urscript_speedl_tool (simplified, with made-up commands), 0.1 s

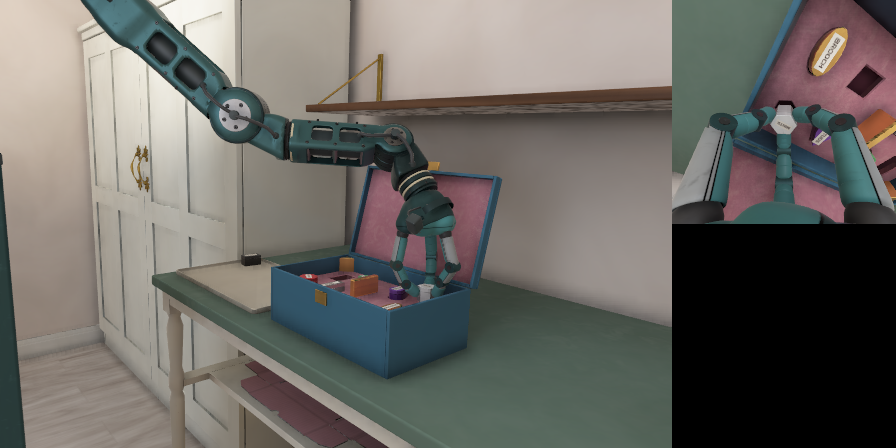R 156 245 831, 6 100 -3, -64 6 77, 23, tips 0 -20 152, 17 10 152, -16 9 152. Base. Camera 349, 0 17 99, 100 -2 0

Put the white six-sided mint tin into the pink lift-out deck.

speedl(in_tool([0.001, -0.001, 0.020, 0.00, 0.04, 0.00]), a=5)
rq_move(241)
set_thumb([0.000, 0.000, 0.000])
set_index([0.000, 0.000, 0.000])
set_middle([0.000, 0.000, 0.000])
set_base([0.000, 0.000, 0.00])
